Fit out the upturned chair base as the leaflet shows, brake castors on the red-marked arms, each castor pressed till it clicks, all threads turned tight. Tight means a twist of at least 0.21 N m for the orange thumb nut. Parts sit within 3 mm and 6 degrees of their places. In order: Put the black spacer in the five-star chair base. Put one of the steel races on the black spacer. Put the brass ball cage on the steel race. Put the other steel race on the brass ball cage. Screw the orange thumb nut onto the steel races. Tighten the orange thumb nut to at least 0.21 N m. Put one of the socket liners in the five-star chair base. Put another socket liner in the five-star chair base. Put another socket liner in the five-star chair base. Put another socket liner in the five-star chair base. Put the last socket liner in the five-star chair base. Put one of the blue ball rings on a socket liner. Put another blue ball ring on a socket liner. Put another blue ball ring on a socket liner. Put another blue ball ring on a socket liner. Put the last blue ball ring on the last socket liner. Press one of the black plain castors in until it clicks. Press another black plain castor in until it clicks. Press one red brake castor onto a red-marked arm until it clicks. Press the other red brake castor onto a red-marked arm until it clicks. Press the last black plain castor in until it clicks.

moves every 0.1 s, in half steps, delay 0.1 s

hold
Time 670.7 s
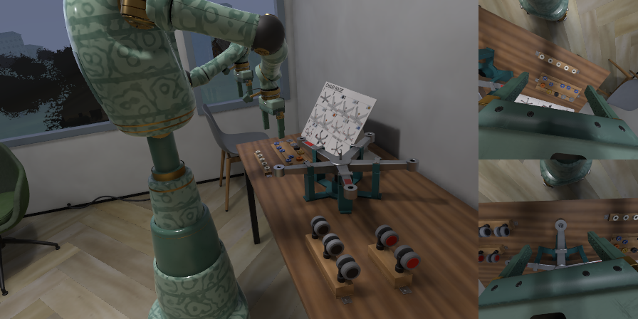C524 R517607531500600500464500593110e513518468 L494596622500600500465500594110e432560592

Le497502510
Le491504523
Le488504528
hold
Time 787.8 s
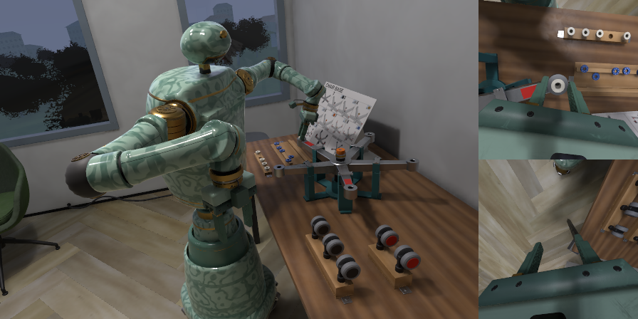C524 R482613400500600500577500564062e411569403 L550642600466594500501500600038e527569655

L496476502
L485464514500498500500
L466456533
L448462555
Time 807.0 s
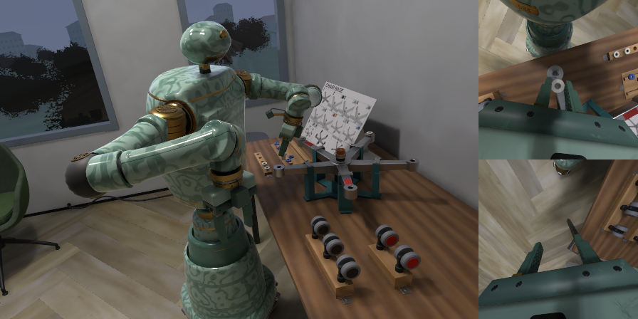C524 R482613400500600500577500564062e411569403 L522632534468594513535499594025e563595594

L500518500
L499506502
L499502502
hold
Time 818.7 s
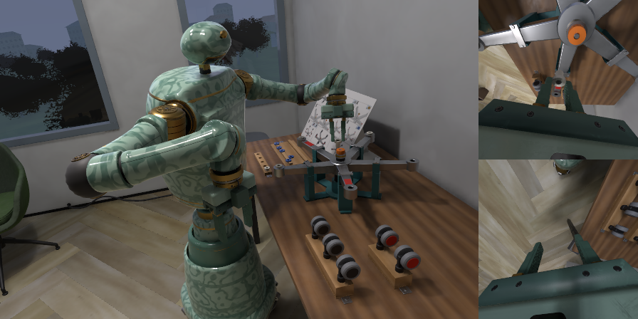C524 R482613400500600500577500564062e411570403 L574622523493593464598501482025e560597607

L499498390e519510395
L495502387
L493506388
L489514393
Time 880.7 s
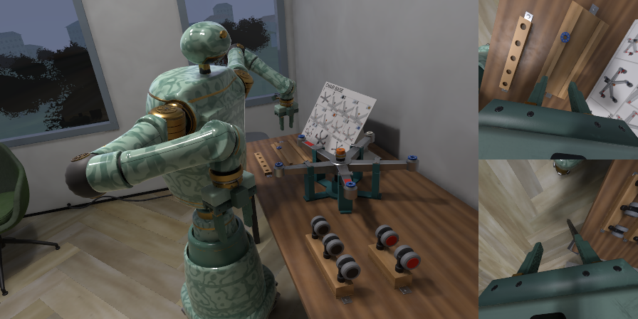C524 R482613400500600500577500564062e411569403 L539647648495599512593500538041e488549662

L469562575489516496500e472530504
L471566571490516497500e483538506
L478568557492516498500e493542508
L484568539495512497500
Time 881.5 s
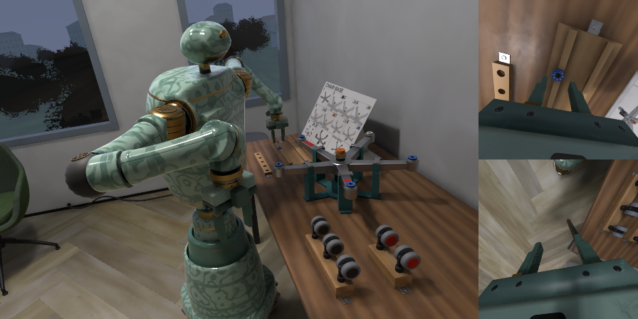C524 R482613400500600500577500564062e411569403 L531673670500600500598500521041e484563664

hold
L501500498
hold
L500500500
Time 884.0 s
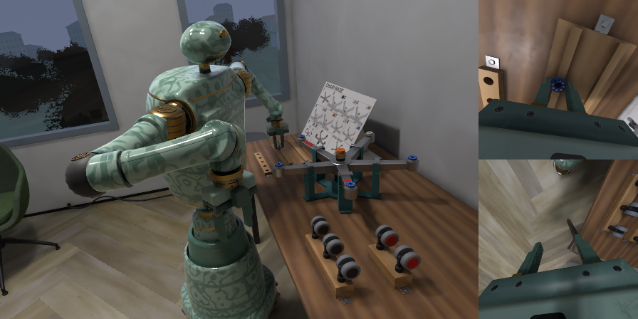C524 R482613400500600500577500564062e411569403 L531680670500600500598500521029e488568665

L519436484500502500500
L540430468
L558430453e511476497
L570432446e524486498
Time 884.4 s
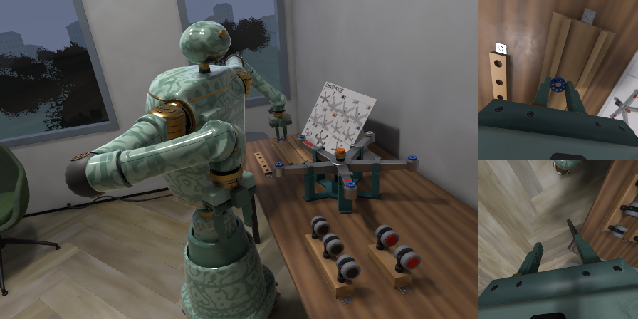C524 R482613400500600500577500564062e411569403 L537666665500600500598500520029e485561664

L574436442500502500500e533492499
L578442437e545496499
L581448435e554504500
L582452433e562510498
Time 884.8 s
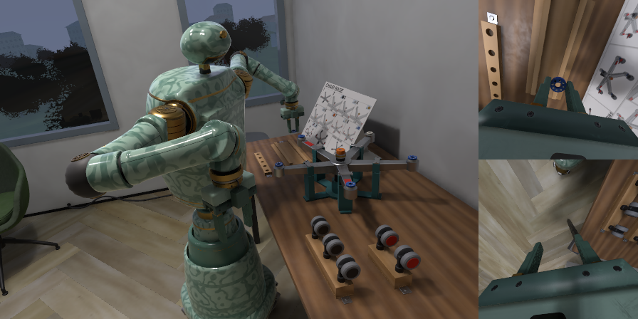C524 R482613400500600500577500564062e411570403 L552654652500600500598500519029e492558663

L583454436e566518495
L581456435500502500500
L582456433
L579454431
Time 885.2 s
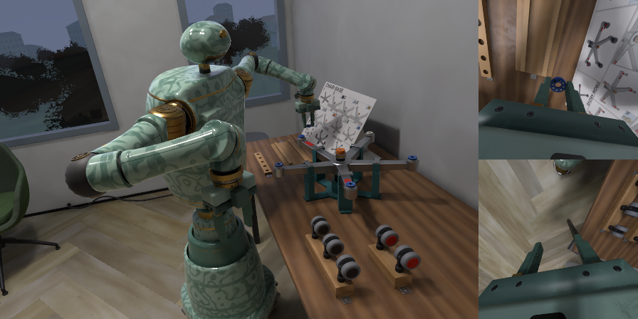C524 R482613400500600500577500564062e411569403 L569644638500600500598500519029e505561662

L577450430
L573448432
L573448432
L576454429500502500500
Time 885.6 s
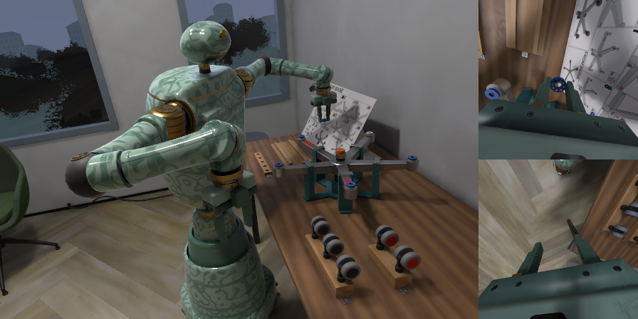C524 R482613400500600500577500564062e411569403 L585634624500600500598500519029e520567658

L578460425
L580472425
L581482423
L581496423499502497500e581520423
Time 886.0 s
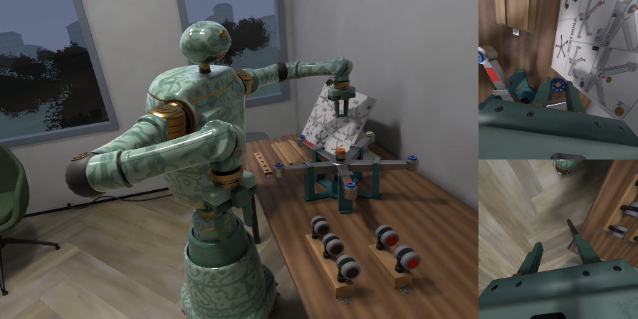C524 R482613400500600500577500564062e411569403 L602627608499600500598501518029e538574647

L582506426
L579514431
L570522437
L551526454
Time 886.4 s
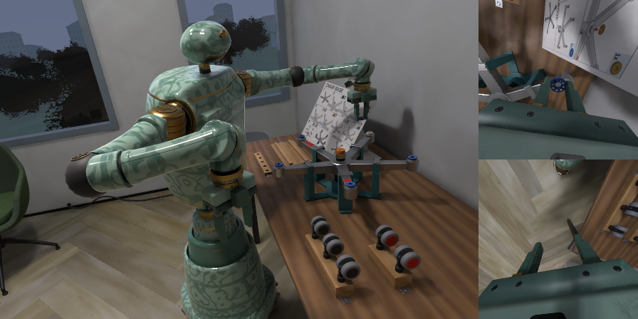C524 R482613400500600500577500564062e411569403 L618628592499600500599501517029e554579629

L534526471
L516528489
L505530499
L501522503
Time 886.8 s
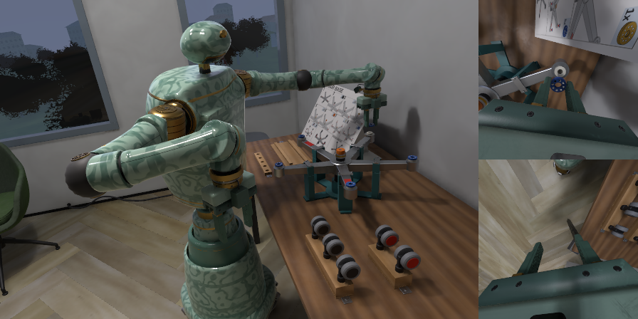C524 R482613400500600500577500564062e411569403 L624635586500600500599500517029e559582618

hold
hold
hold
hold
L498512511
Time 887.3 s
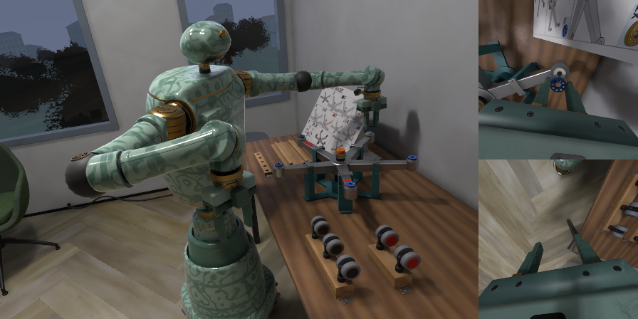C524 R482613400500600500577500564062e411569403 L624636587500600500599500517029e559583618

L499524518
L498528515
L499526506
L499518502
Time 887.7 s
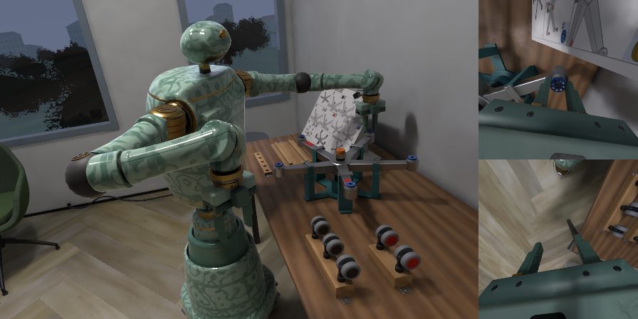C524 R482613400500600500577500564062e411569403 L624641589500600500599500517029e558584619

hold
hold
L500500500500500500513
hold
hold
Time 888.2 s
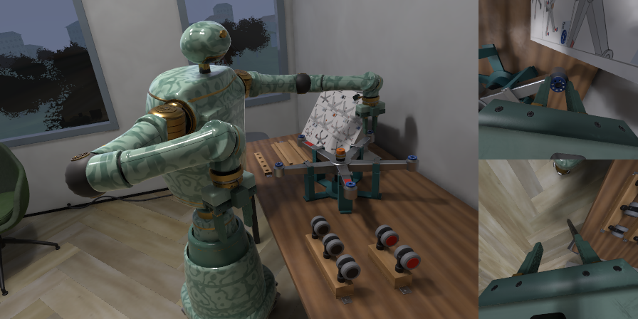C524 R482613400500600500577500564062e411569403 L624642589500600500599500517031e558585619

hold
L497496501
L497482501
L497464501
L492442502
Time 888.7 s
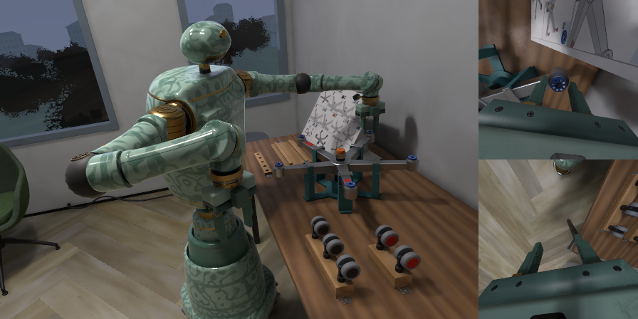C524 R482613400500600500577500564062e411569403 L624641589500600500599500517042e558585620

L483424501
L468410502
L456406504
L442408503
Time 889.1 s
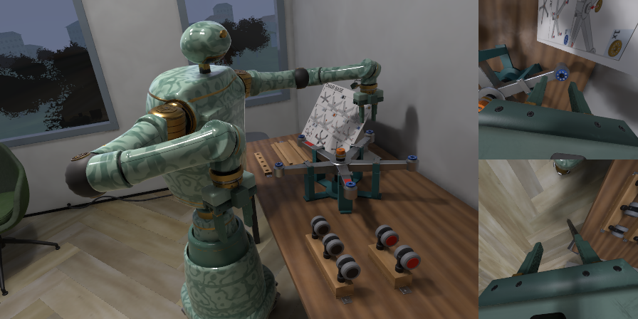C524 R482613400500600500577500564062e411569403 L621627589501600500599499517042e557579624

L431416503
L421434504
L416458503
L421490504
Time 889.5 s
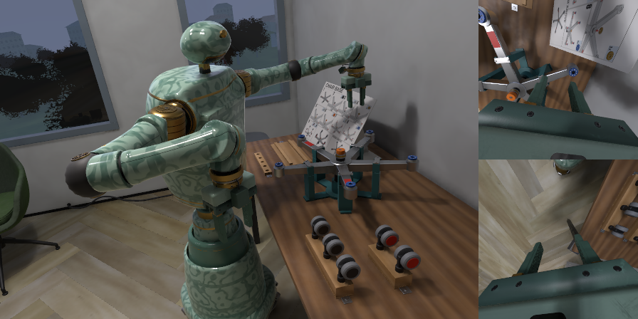C524 R482613400500600500577500564062e411569403 L607609590501600500599499517042e551572634

L433516502
L455530501
L477530500
L493520500
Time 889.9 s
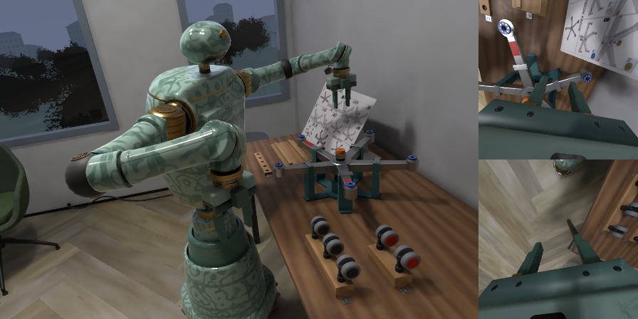C524 R482613400500600500577500564062e411569403 L594611591501600500599499517042e544571641

L497508501
hold
hold
L500500500
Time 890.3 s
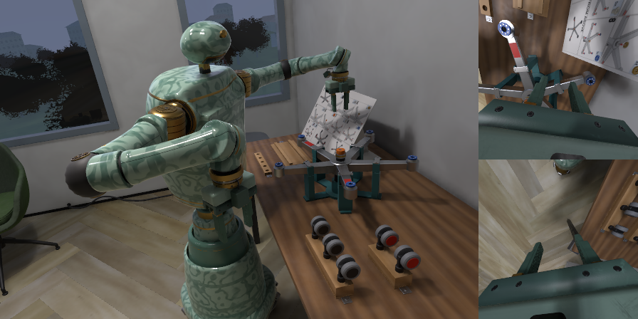C524 R482613400500600500577500564062e411569403 L593613591500600500599500517042e544572642

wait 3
B500500502
B500500508
B500500517
B499499527
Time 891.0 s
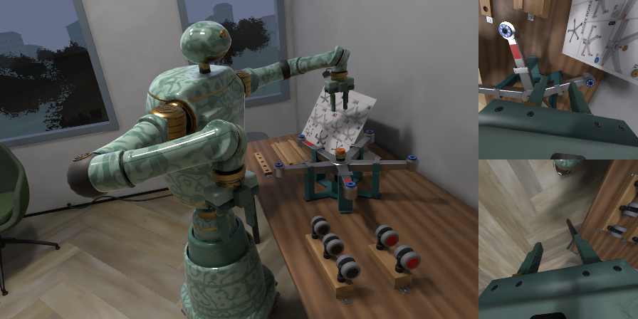C524 R484613400500600500576500565062e412569403 L592613593500600500598500518042e543572643

B499499537
B499499545
B500499553
B499499561
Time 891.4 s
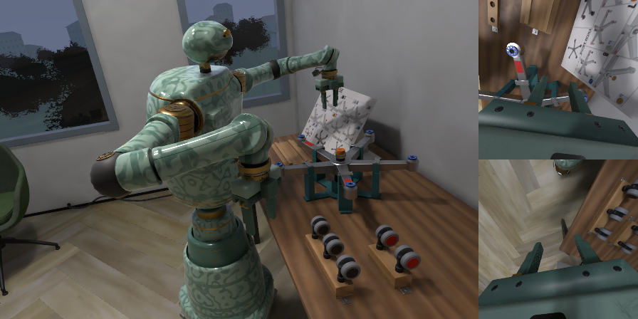C524 R502613406500600500567500575062e431569399 L583613612500600500595500531042e527572655

B499499567
B499499572
B499499577
B499499581
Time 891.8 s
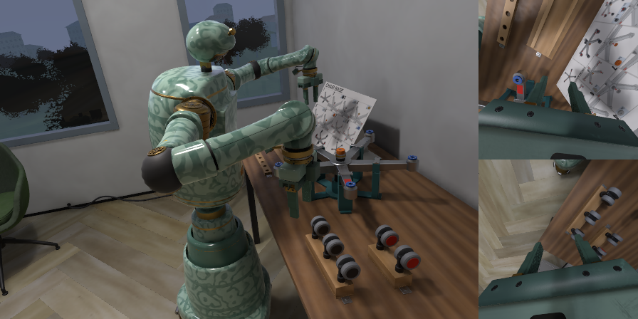C524 R528613421500600500550500587062e460569399 L565613638500600500586500550042e500572669

B499498583
B498498585
B498499585
B499499584
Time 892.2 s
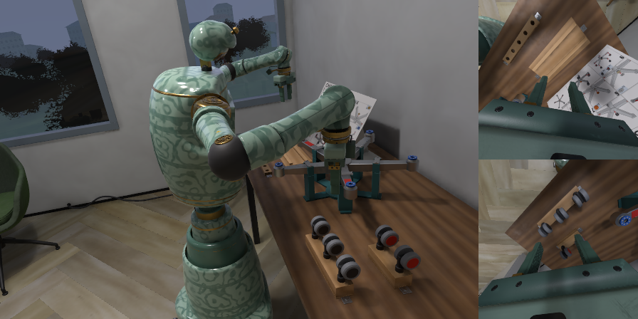C524 R551613440500600500530500595062e485569403 L540613661500600500574500568042e475572677

B499498581
B499498578
B499499573
B499499569
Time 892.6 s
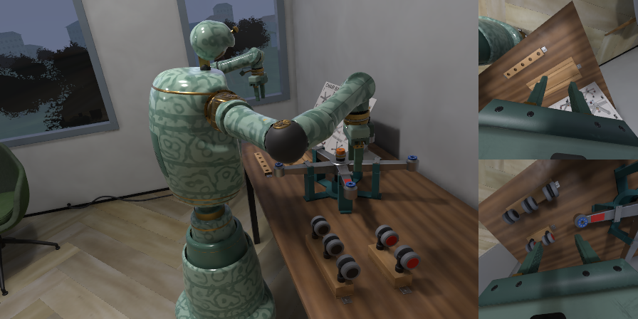C524 R570613467500600500507500600062e515569416 L509613679500600500556500583042e441572679

B499499562
B499499555
B499499547
B499499538
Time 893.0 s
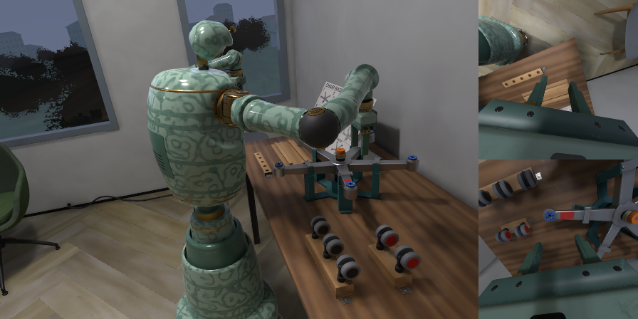C524 R581613490500600500490500599062e536569431 L483613688500600500541500591042e415572676

B500500529
B500500520
B500500511
hold
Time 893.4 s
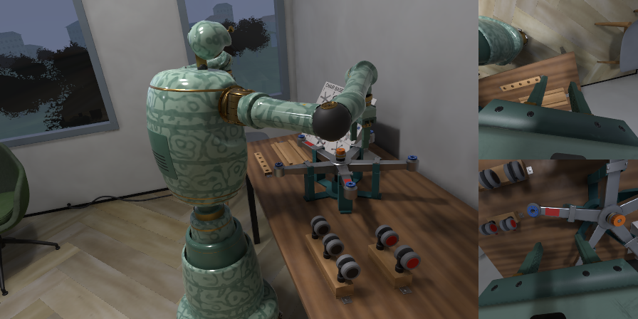C524 R584613500500600500482500598062e545569439 L471614690500600500533500594042e403572672

hold
hold
hold
R499500497
R502504492498502499500
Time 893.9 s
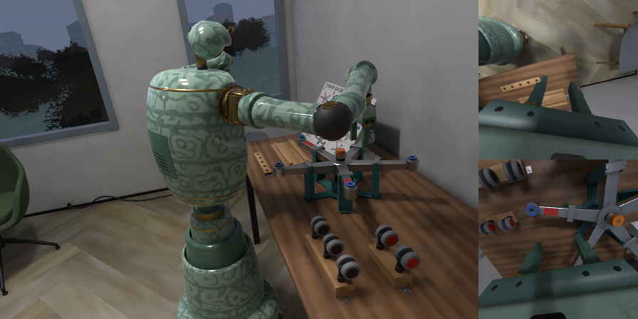C524 R584613501500600500482500598062e546569440 L471613690500600500533500594042e402572672

R505514480499504497500
R509522466499508495500
R510530452498510492500
R511536439497512489500
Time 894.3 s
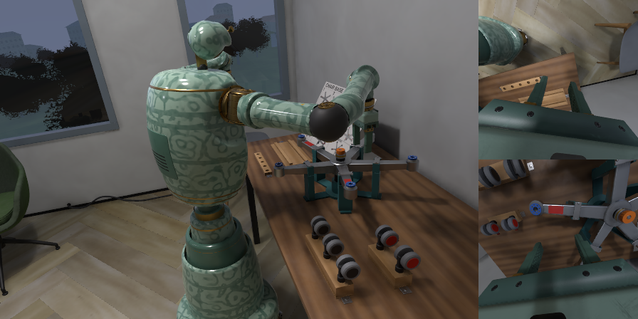C524 R585617495503600499486502599062e543569438 L471613690500600500533500594042e402572672

R509540424496514488500
R505540410495516485500e435468461
R501538398494518483500e427458463
R495534387492520481500e422450467
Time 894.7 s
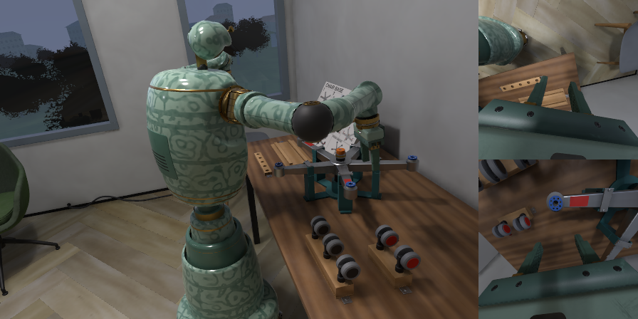C524 R587626475513599494498507600062e528562429 L471613690500600500533500594042e402572672

R487528382492518479500e416444473
R479518380490516478500e414430483
R470510384490512478500e419420495
R464504397492508479500e428416508
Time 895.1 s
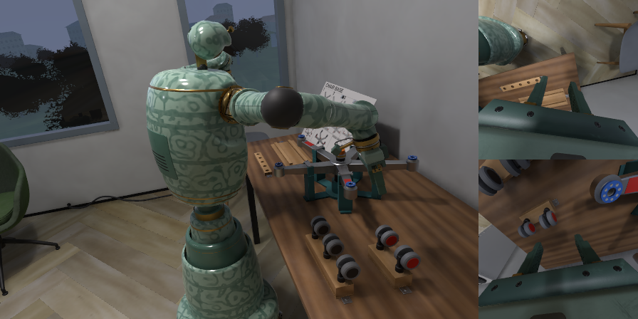C524 R582631451527595485511513599062e511548425 L471613690500600500533500594042e402572672

R456500413493502480500e437412520
R451498431496494484500e453414532
R449496449498490487500e469416540
R449496460502486489500e486424543
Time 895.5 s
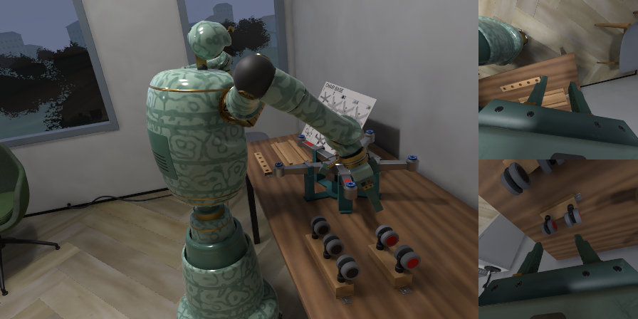C524 R572631436538591482511515598062e501531431 L471613690500600500533500594042e402572672

R451498468506484494500e501432545
R454496472508486498500e514442546
R458492473509486501500
R464488471510486503500
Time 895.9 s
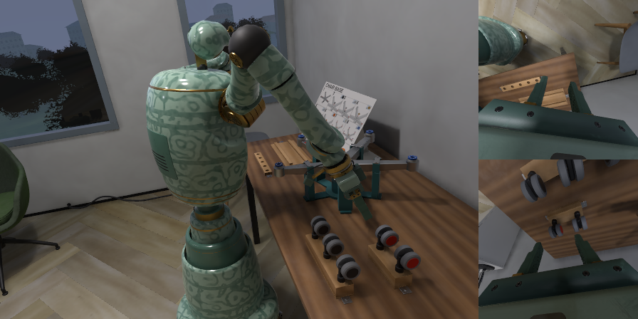C524 R563630430542590490502511599062e502521438 L471613690500600500533500594042e402572672

R469482470510488503500
R473480472508488502500
R475478476505488503500
R477476477505490503500e533484531
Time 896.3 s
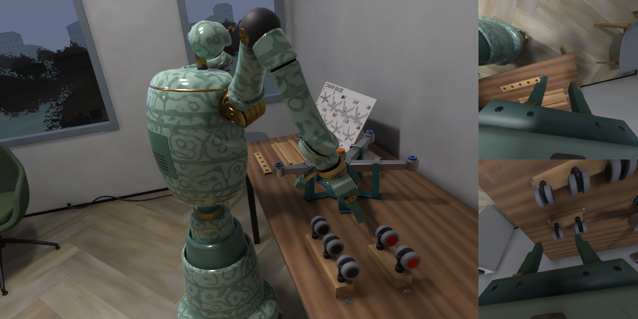C524 R557627424541591499492505600062e508513447 L471613690500600500533500594042e402572672

R479476480505492503500e534488530
R483480485505492503500e528492524
R486482489502492504500e520494517
R489486491502494504500e516496512
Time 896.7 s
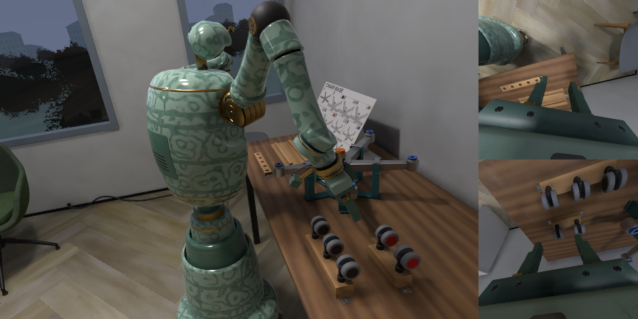C524 R552622421538592505486501599062e515510453 L471613690500600500533500594042e402572672

R494490494e509498508
R497496498e505500503
hold
hold
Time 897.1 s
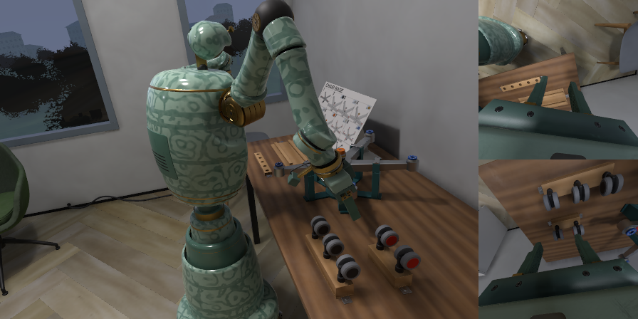C524 R551620420537593506484500599062e517509455 L471613690500600500533500594042e402572672

hold
R502500501
R504502505504502498500
R510508515509506496500
R515512525517508494500e503512488
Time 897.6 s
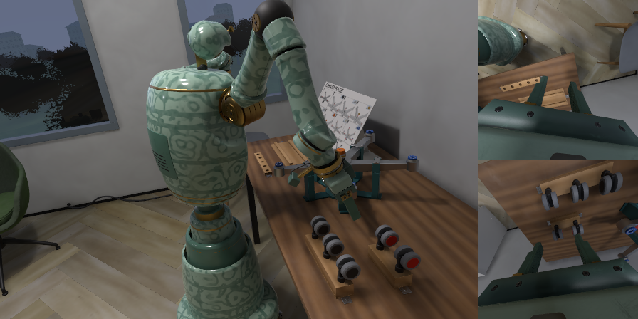C524 R552621421538592507485498599062e517510454 L471613690500600500533500594042e402572672

R522516537524512491500e508516484
R530516546532516489500e506520478
R538516558539520486500e505526473
R545516565544522485500e505532468
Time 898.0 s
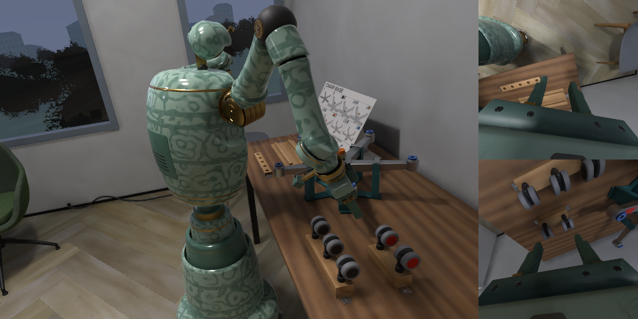C524 R558625431547585523496476597062e518514449 L471613690500600500533500594042e402572672

R553512571551526484500e507536465
R559504577558528481500e509542461
R565498579563530480500e512548461
R570490577569534478500e514556462
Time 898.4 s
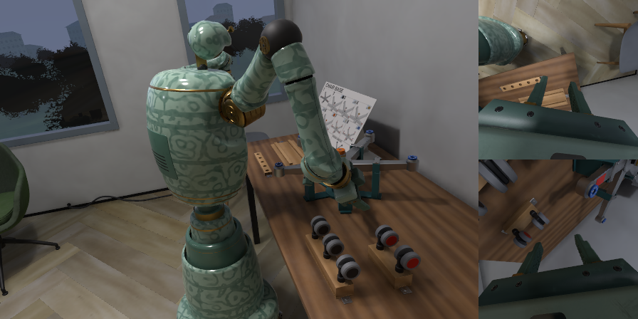C524 R569626444561568540507445583062e519520444 L471613690500600500533500594042e402572672

R574482575573536479500e515562463
R575474569578536479500e517566464
R576468560580538480500e522572467
R572466548582538479500e526576472
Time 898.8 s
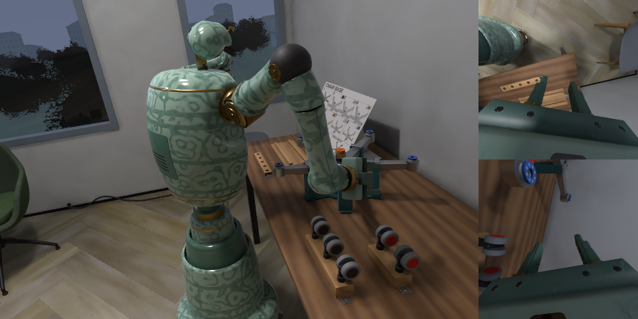C524 R587621461583528548512406533062e524536435 L471613690500600500533500594042e402572672

R569466541584540481500e530582478
R562470533583540482500e533586485
R555474526582540484500e535586493
R547482523581540486500e540590503
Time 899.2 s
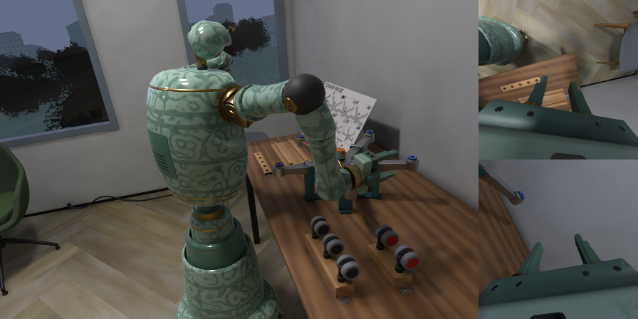C524 R601615468596491528499404472062e530553431 L471613690500600500533500594042e402571672

R538494525577540488500e546590513
R531502530573540490500
R522508537569538495500
R515512544565534497500
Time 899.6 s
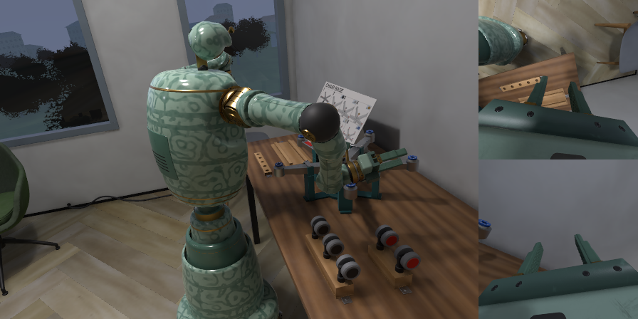C524 R607615473598478496481428434062e537567433 L471613690500600500533500594042e402572672

R510516550562532502500
R510516550563528508500
R514510534571526510500e536526540
R515504509582526507500e527494528
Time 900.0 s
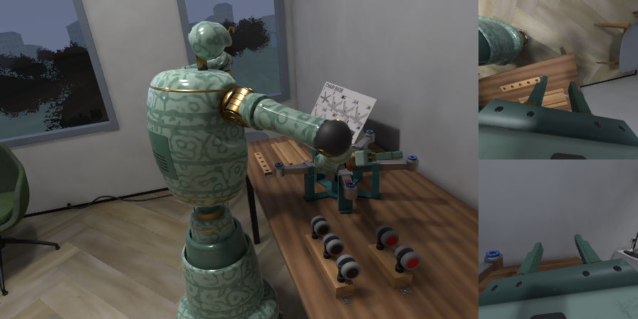C524 R610618482594489467465464413062e547581441 L471613690500600500533500594042e402572672

R512502491587528506500e514476511
R505506484589532507500e504474500
R499514486588538509500e503476499
R496528491580544515500e507480504
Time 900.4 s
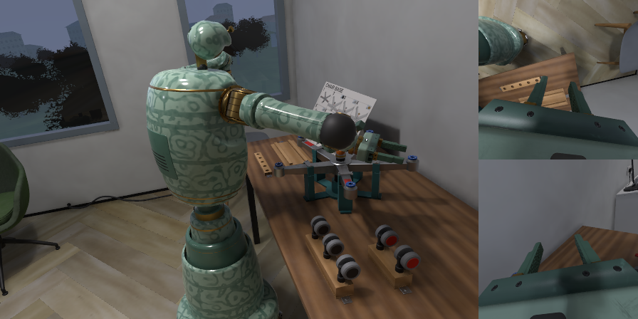C524 R612619481584519450447518417062e550578445 L471613690500600500533500594042e402572672

R494542499569546525500e514486515
R489546510560544532500
R486544524556542536500
R481536535554540535500
